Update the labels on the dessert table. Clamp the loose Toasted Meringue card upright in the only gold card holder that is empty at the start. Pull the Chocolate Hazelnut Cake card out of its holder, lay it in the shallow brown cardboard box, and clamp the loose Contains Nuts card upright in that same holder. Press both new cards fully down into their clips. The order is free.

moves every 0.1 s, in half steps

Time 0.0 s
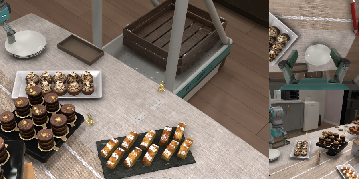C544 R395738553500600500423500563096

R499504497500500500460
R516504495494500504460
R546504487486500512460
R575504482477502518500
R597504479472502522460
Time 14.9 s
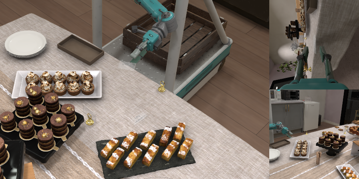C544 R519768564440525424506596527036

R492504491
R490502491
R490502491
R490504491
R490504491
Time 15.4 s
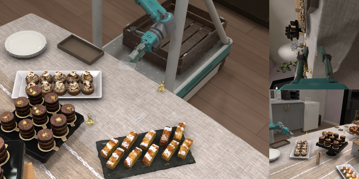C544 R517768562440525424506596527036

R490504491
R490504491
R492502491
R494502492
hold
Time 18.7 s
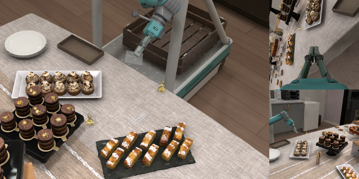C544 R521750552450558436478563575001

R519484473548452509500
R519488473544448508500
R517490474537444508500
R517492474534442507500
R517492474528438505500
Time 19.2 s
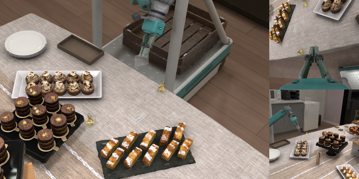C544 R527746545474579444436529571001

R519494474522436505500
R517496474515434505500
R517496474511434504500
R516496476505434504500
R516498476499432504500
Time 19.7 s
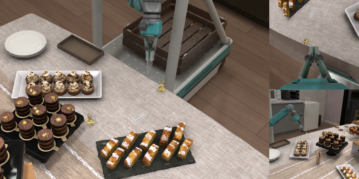C544 R533744538504586448404518523001

R516500476495432503500
R516502478493434502500
R514502477487434502500
R512502476482434503500
R514506477478436503500
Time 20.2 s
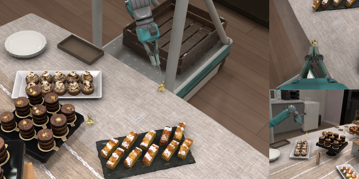C544 R537744532531582452407515466001

R514508477476438503500
R509514478476444503500
R504518480477454501500
R502514488485474500500
R499506496496490501500
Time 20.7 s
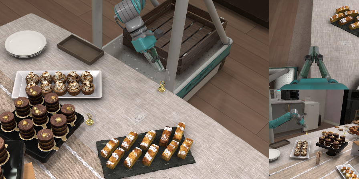C544 R540746527553573457436500423001

hold
hold
R500512500500502500500
R502518501
R500518500
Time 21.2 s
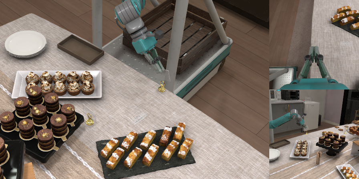C544 R540748527552573457437500423001

R498512499
R497510501
R497508501
R496506501
hold
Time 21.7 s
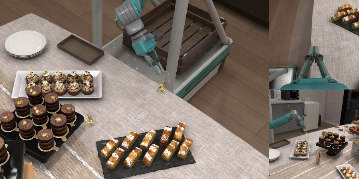C544 R540750527552573457436500423001

R498504499
hold
hold
R498506499
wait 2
R496504499
hold
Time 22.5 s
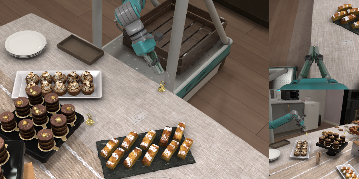C544 R540750527552573457436500423001

R498504499
R500504500502500501500
R503502497511500512500
R506502494518500523500
R504502493513500517500
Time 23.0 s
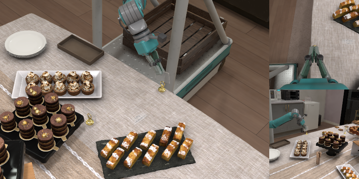C544 R541750527548578460437500423001

hold
R496506499
hold
R496508499499500497500
R491510503491500489500
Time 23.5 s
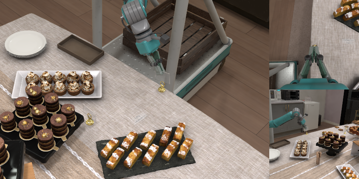C544 R541749526545581463437500423001

R485512508483500480500
R485512508487500483500
R489510503
R494508500
hold
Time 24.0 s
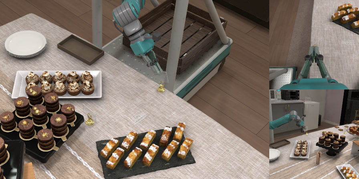C544 R539750528553573457437500422001

hold
hold
R497508503
R496508505
R494508504
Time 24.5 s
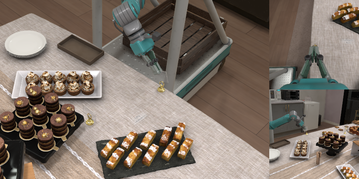C544 R538751528553573457437500422001

R493508502
R496506501
hold
hold
R498502499
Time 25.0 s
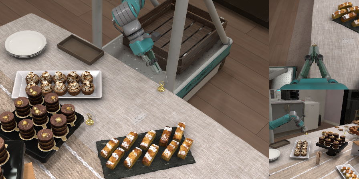C544 R538751529553573456437500422001

R498500499
R502496494
R507496492
R504502493
R499508497
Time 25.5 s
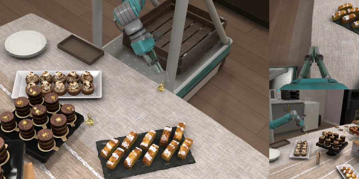C544 R539750528553573457437500423001

hold
hold
hold
R498502499
R498500499
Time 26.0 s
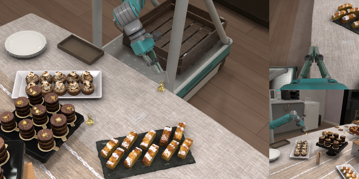C544 R539750528553573457437500423001

R501500498
hold
R500506500
R497510501
hold
